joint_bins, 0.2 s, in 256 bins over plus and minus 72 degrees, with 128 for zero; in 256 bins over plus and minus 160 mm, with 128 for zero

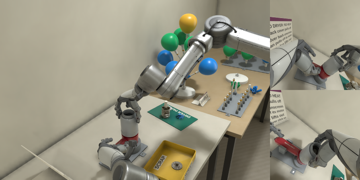R joints 101 30 -101 99 60 -65 101, 690 61 171, 0 -1 -100, 100 3 0, 67, tips 12 9 134, 26 91 135, 7 92 135, -11 43 65. L joints 17 52 -33 119 17 -27 115, 644 187 151, 32 -89 -34, -94 -34 0, 30, tips 13 -19 134, 16 -82 135, 7 -47 81, -11 -43 72. Torso joints 691. Base. Camera 158 702 735, 54 -70 -46, -80 -59 -4

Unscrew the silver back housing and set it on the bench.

127 135 126 128 130 157 88 128 128 128 128 128 128 128 128 128 128 128 129 126 128 128 128 128 128 128 128 73 128 128 128 128 128 128 128 128 128 128 128 128 128 128 128 128
